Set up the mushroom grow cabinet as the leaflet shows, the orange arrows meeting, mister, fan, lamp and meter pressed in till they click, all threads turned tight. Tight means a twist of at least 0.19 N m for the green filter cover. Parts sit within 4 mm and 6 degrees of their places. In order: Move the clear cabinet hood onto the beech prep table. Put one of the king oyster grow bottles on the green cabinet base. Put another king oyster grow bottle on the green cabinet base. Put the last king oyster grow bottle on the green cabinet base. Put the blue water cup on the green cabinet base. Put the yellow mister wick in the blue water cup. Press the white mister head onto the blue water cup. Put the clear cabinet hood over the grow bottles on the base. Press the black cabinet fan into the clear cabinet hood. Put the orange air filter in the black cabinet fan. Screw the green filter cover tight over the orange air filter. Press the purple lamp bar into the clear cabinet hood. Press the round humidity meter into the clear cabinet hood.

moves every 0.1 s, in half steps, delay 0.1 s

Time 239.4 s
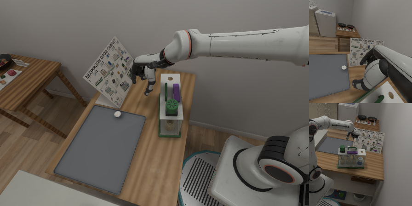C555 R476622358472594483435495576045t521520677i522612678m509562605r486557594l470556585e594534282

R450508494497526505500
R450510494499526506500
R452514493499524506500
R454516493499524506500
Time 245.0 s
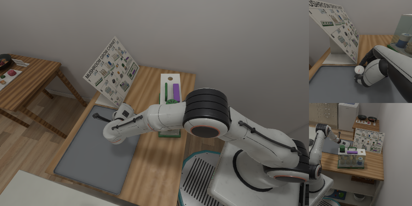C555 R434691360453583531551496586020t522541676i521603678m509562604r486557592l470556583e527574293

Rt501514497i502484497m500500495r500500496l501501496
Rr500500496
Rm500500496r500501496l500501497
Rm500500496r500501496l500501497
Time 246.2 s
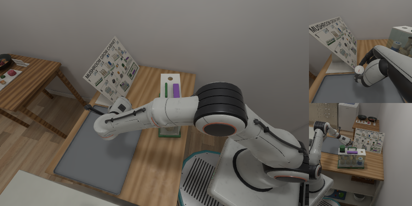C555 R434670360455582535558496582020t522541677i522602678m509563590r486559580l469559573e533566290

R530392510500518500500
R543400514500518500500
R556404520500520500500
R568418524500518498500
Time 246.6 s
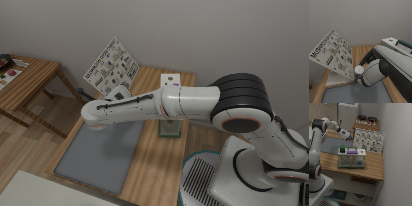C555 R440648362460582541568497574020t522541677i522602678m509564589r486561579l469560572e540558289

R581432526500518498500
R592446532500520500500
R598460533500520500500
R605476534500520498500
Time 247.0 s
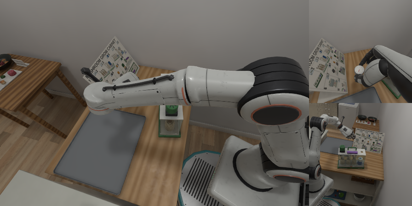C555 R457633368466582545577497564020t522541677i522602678m509564589r486561579l469560572e551550290

R607488536502520498500
R605496536502520498500
R605498536500520498500
R607498536500520498500
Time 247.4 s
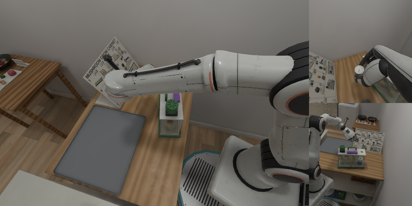C555 R481629377473582550585497552020t522541677i522602678m509564589r486561579l469560572e564542290

R609500536500520498500
R606500534500520498500
R602500533500518498500
R585508527500516498500
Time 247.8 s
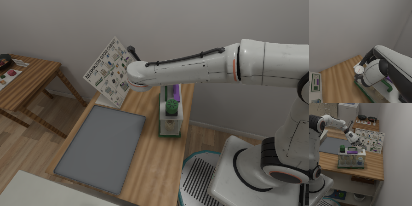C555 R501629384479583552591497542020t522541677i522602678m509564589r486561579l469560572e572539290

R558520519502512498500
R532522511502508498500
R515514504
hold
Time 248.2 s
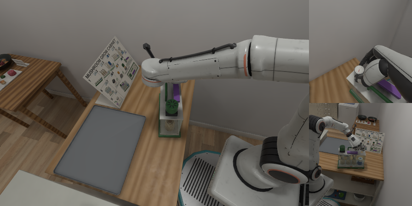C555 R515633389483583554594497534020t522541677i522602678m509564589r486561579l469560572e576538291

hold
hold
R500504498500500498500
R497512496499500496500
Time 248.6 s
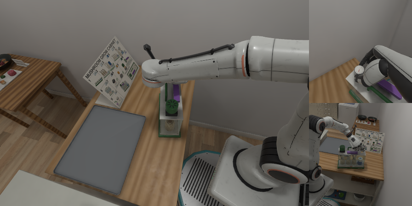C555 R515633389484583554594496533020t522541677i522602678m509564589r486561579l469560572e575539291

R497516496
R500516498
R502514498
R502512498500500500500
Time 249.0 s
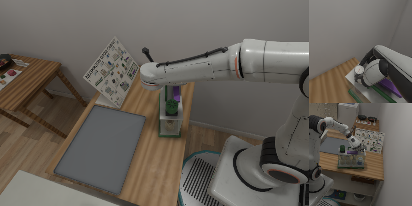C555 R515637388486583554594494533020t522541677i522602678m509564589r486561579l469560572e573540292

R502508500
hold
hold
hold
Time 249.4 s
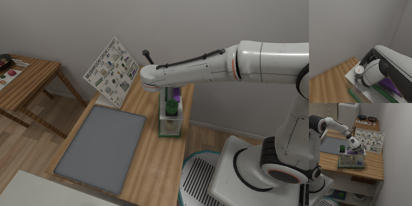C555 R515638388486583554594494533020t522541677i522602678m509564589r486561579l469560572e572540293

Rt500507499i501492499
Rt499500500i500499500
Rt500499500i500501500
Rt500498500i500502500
Rt500498500i500502500
Rt500497500i500502500
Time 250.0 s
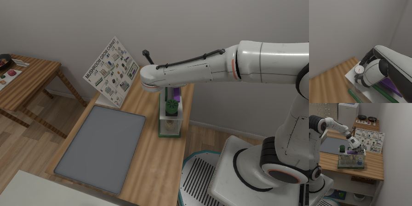C555 R515638388486583554594494533024t522539677i522605678m509564589r486561579l469560572e572540293

Rt500489500i500505500m500498506r500498505l501498504
Rm500497510l500499505
Ri500502500m500498512r500497510l502495506
Rt500495500i500498500m500500509l501498507
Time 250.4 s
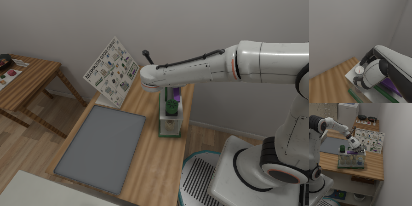C555 R515638388486583554594494533035t522529677i522610678m509561598r486559585l469558577e572540293

R502492500i500496500m500501506r500500505l500500504
R502482500i500496500m500500504r500500503l500501504
R502476500493500497500t499500500m500500502r500500503
R503480504481500495500m500500501
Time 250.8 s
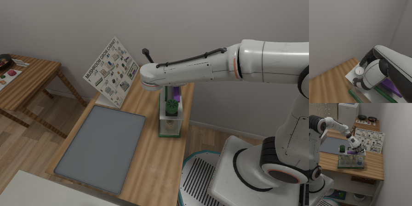C555 R515636388486584552594494534036t522526677i522606679m509561605r486558591l469557582e573540292

R503486506472502492500t500501500r500499502l501499502
R505490507470502492500
R503490508472502492500
R505488507472502492500
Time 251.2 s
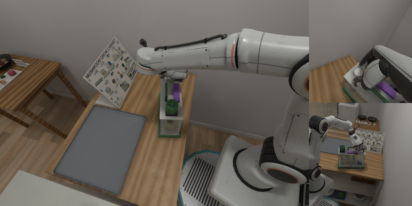C555 R515634388492593536594496533035t521527677i522606679m509562605r486557593l470556584e572541295

R503490508470502492500
R505490507470500492500
R503492506477500494500
hold
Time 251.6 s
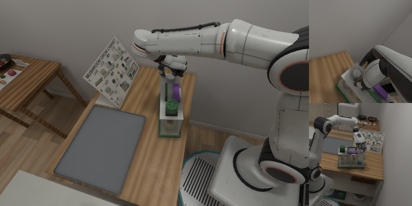C555 R516632389498599515594497534035t522527677i522606678m509562605r486557593l470556584e567544301

hold
hold
hold
hold
hold
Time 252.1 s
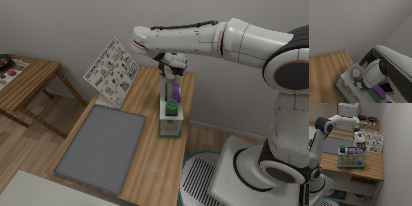C555 R516632389499599513594497533035t522527677i522606679m509562605r486557593l470556584e566545303

R504500497
hold
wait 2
Rt500506500i500493500
Rt500512500i500487500
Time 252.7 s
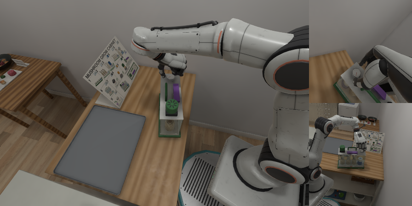C555 R516632389499599513594497534035t522527677i522605679m509562605r486557593l470556584e566545303

Rt500512500i500486500
Rt500512500i500486500
Rt500511500i501486500
Rt500511500i501492500
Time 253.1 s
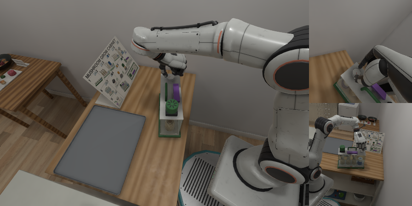C555 R516632389499599513594497533012t522542677i522589679m509562605r486557593l470556584e566545303

Rt500510499i501493499
Rt500503499i501493498
Rt500501500i500497500
Rt499500500i500499500
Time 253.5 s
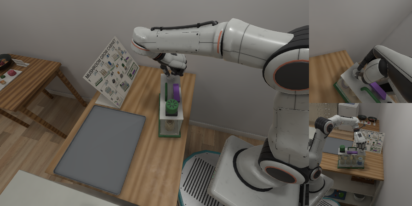C555 R516632389499599513594497533000t522552676i523578678m509562605r486557593l470556584e566545303

Rt500506498i500495498m500500498r500501498l500500498
Rt500503500i500501500m500500501r500500501l500500501
R502500500t500504499i500497499m500500499r500500499l500500499
R502504502t501506498i501493498m500500496r500501497l500501497
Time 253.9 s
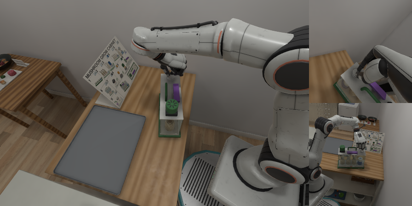C555 R516632389499599513594497533000t522555676i523577677m509562605r486557593l470555584e566545303

R502510502t500499501i500502501m500500501r500500501l501500500
R502512500t500501500i500501500m500500501r500500501
R502514498t500500501m500500499r500500499l501500500
R502514498t500499501i500502501m500500501r500500501l500500501
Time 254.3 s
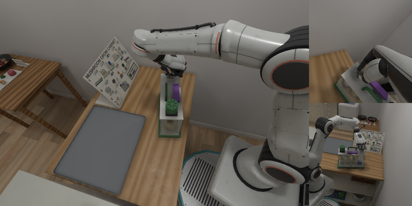C555 R516635389499599513594497533000t522556676i523576677m509562604r486557593l470555584e566545303

R504516497i499503501
R504524499t500497501i499504501
R504526499t499496501
Rt499494501
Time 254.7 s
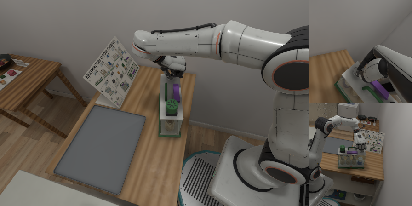C555 R515635389498599514594498534000t522558676i523579678m509562605r486557594l470555584e566545303

Rt499493502
Rt499493502
R504526499t499492502
R504514499t498484502i498510501
R504492499t499476502i498517501
R506460497504500499500t498468501i498525500
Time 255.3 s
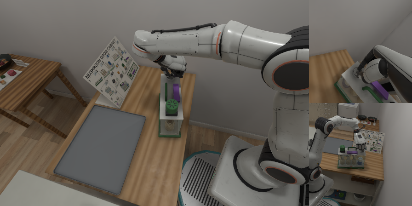C555 R516635389498599513594498533000t522554675i522582678m509562605r486557594l470555585e566545303

R507424491515500504500t499471499i499521499
R518410475524500508500t500486499i500515499
R534420456528500512500t501491500i500512500
R544434445528498512500t501492501i500513501
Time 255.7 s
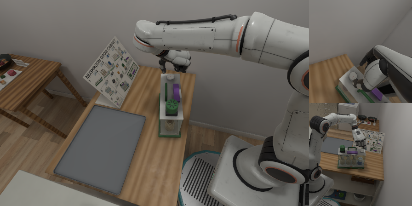C555 R518620386493597525594498533042t521521676i521608678m509562605r486557594l470555585e573541297

R547444440528500512500t501490500i500513500
R542456445524500510500t500493500
R534466456517500507500i500504500
R522478472510502502500
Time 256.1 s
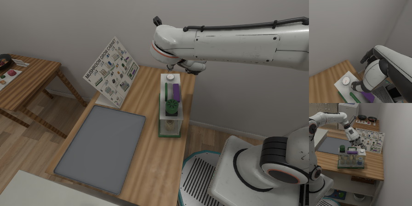C555 R527608375484589544594500534059t521511676i521622678m509562605r486557594l470555585e592534281

R510490488
hold
hold
hold
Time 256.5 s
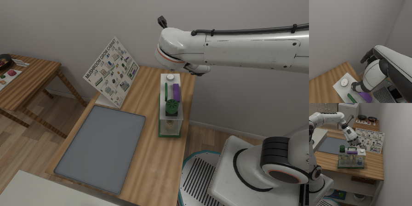C555 R529606373484587547594499533060t521511677i521622678m509562605r486557594l470555585e598534278

hold
hold
hold
hold
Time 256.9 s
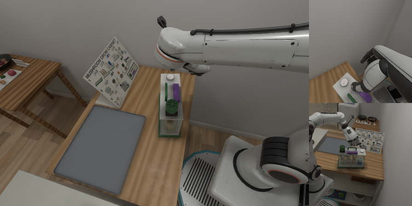C555 R529606373484587546594499533060t521511677i521622678m509562605r486557594l470555585e597534278

hold
hold
hold
hold
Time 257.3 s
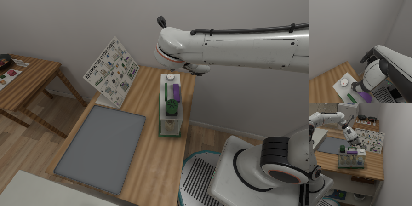C555 R529606373484587546594499533060t521511677i521622678m509562605r486557594l470555585e597534278

done
